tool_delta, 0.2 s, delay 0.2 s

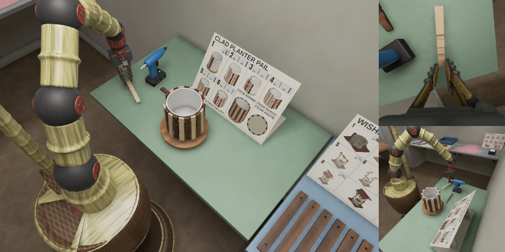R -300 964 914, 0 100 0, -89 0 -46, 19. Base. Camera 1001, 0 83 55, 100 0 0

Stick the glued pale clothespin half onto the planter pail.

R480459427499462500499 B500500500
